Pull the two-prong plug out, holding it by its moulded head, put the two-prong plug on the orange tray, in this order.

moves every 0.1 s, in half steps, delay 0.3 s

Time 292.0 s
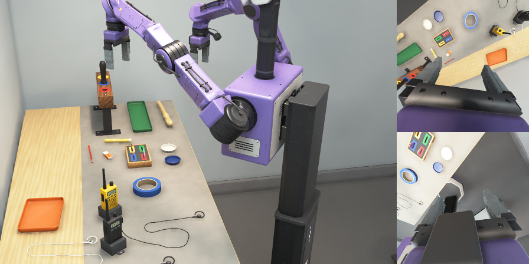C527 R500691784500600500544500590094e551610721 L424667716500600500456500410094e479638658

hold
hold
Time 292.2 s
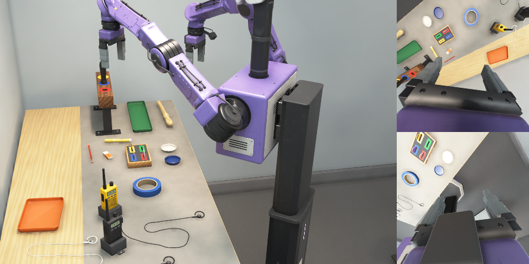C527 R496691786500600500544500590094e547610723 L420667718500600500456500410094e475638660

hold
hold
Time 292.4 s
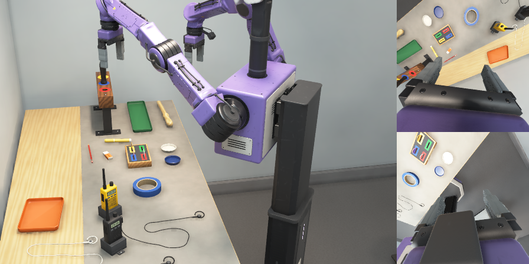C527 R496691786500600500544500590094e547610723 L420667718500600500456500410094e475638660

hold
hold
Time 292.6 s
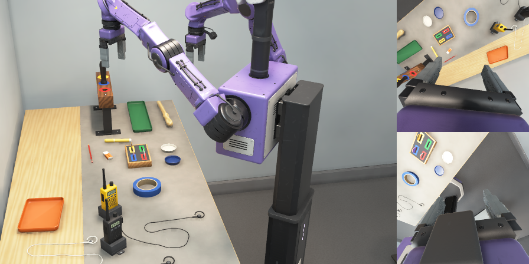C527 R497690785500600500544500590094e547610723 L421666718500600500456500410094e475638660

hold
hold
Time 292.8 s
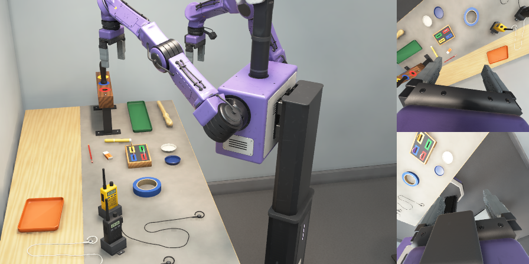C527 R497690785500600500544500590094e547610723 L420666718500600500456500410094e475638660

hold
hold
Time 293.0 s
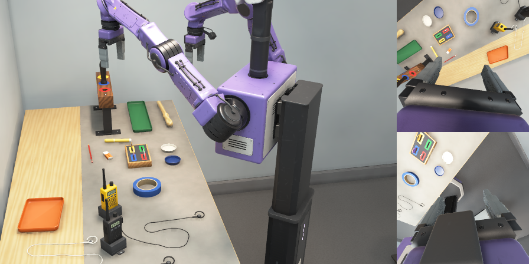C527 R496690786500600500544500590094e547610723 L420666718500600500456500410094e475638660

L503510490496506500500
L510522475491512499495
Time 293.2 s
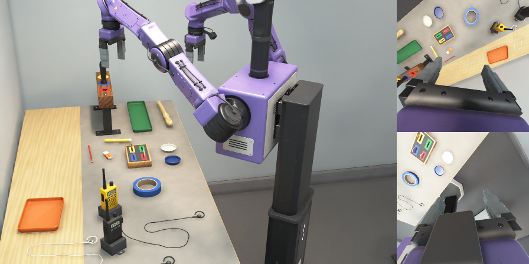C527 R497690785500600500544500590094e547610723 L421666718500600500456500410094e475638660

L518540457483520497500
L523556440480528495492
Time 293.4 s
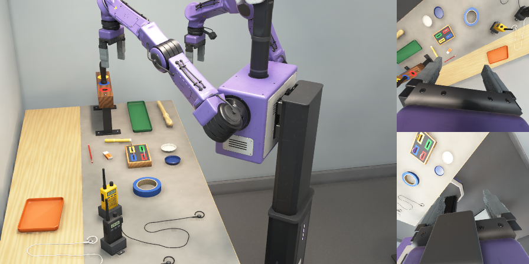C527 R497690785500600500544500590094e547610723 L421666718500600500456500410094e475638660

L528570428473534494500
L528576419471538495500
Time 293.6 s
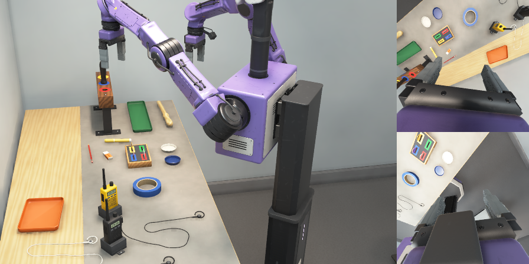C527 R496690786500600500544500590094e547610723 L421667717500600498454498411094e475636659

L529580418469540494493
L530580416467540493492
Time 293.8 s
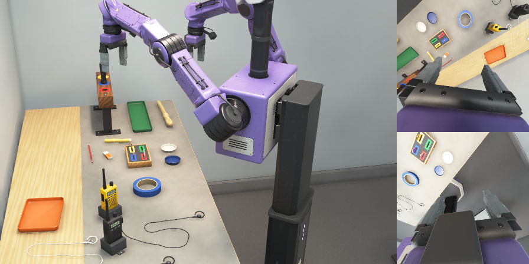C527 R497690785500600500544500590094e547610723 L423671713501600493448494415094e477631655

L530580416467540493500
L530580416466540494496
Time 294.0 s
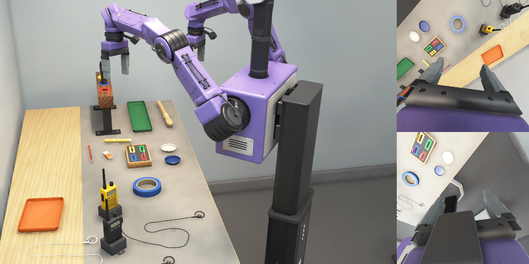C527 R497690785500600500544500590094e547610723 L425677707501599485440489421086e479627652

L529580418468542495500
L529580418468542495497e507486481
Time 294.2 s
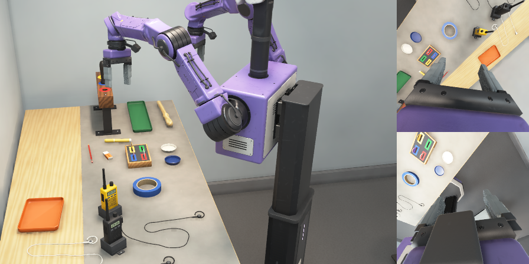C527 R497690785500600500544500590094e547610723 L427684700500597477431484430078e481624649

L529578418467542493500
L527578417467540493496
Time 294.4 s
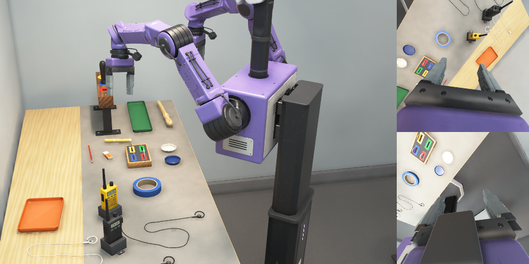C527 R497690785500600500544500590094e547610723 L429690694499595468423479439074e482622648

L526578418467540493500
L526578418468540495496
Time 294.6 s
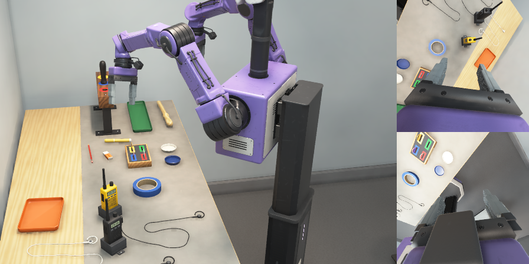C527 R497690785500600500544500590094e547610723 L432697687496592460417475451071e483621646

L527578421468540495500
L527578421468542495496
